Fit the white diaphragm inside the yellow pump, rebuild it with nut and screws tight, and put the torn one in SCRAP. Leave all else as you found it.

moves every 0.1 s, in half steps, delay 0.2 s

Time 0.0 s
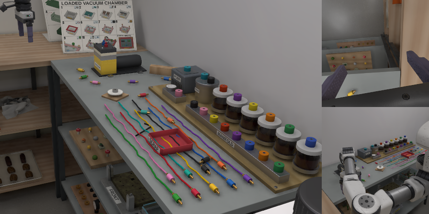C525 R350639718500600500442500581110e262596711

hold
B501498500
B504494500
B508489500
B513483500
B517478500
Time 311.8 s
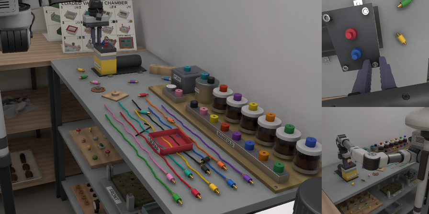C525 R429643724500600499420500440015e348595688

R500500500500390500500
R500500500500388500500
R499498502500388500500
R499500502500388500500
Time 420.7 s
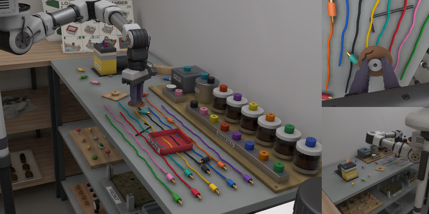C525 R485658591500600500443499418022e438589666

R556500414
R556500414
R557500412
R556500414
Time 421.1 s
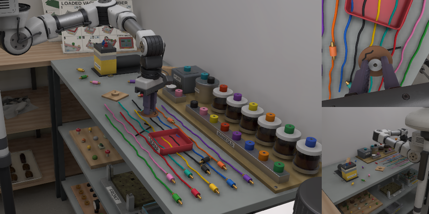C525 R497658572499600499443499418022e453590649

R549506426
R538514443
R524524467
R512528486
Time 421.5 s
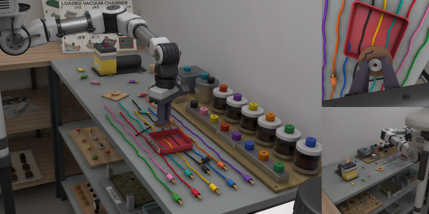C525 R509658554499600499443499418022e462593629

R505518496
hold
hold
hold
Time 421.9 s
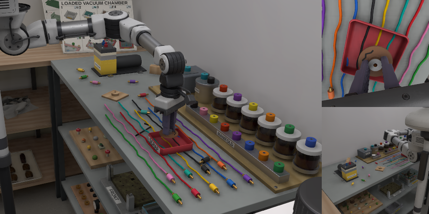C525 R513663549500600499443499418022e464596624

R507510504
R512522506
R509530505
R503534504
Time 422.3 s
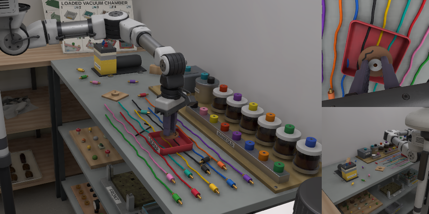C525 R513665549500600499443499418022e464596624

R502528501
R500522500
R500516500
R500514500
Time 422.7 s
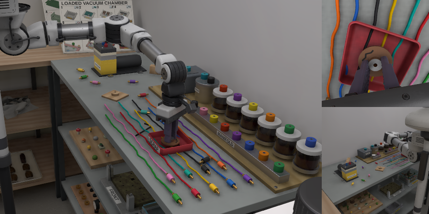C525 R514671550500600499443499418022e464600623

R500508500
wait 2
R500502500500500500520
R500500500
hold
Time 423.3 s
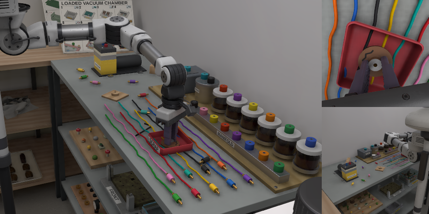C525 R514673550500600499443499418022e464601623

hold
hold
hold
hold
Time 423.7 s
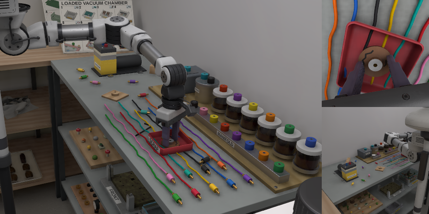C525 R514673550500600499443499418042e464601623

R500482500
R500462500
R496434503
R491412504500500500538
R478404509
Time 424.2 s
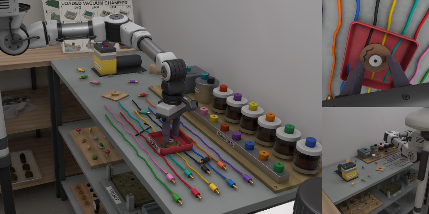C525 R514667550500600499443500418042e464599623

R462406512
R452412518
R450422519
R459442515
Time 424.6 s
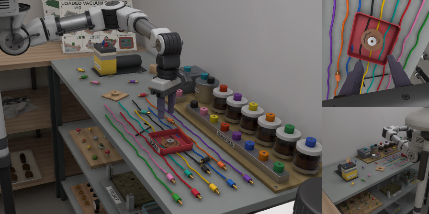C525 R508647552501600499443500418052e461588628

R472462510
R488482505
hold
R500500500
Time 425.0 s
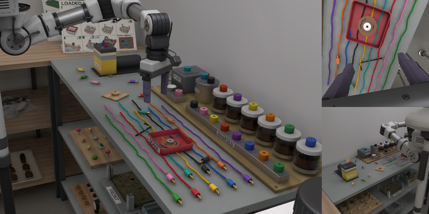C525 R500635555501600499443500418080e457580634

hold
hold
hold
hold
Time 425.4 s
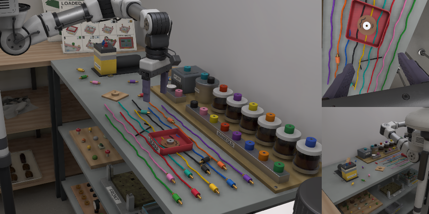C525 R500635555500600500443500418080e457580634

hold
hold
hold
hold
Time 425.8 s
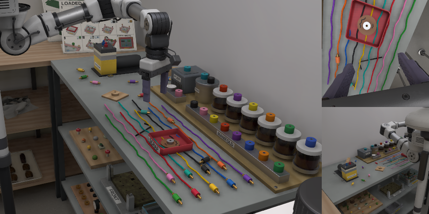C525 R500635555500600500443500418080e457580634

done
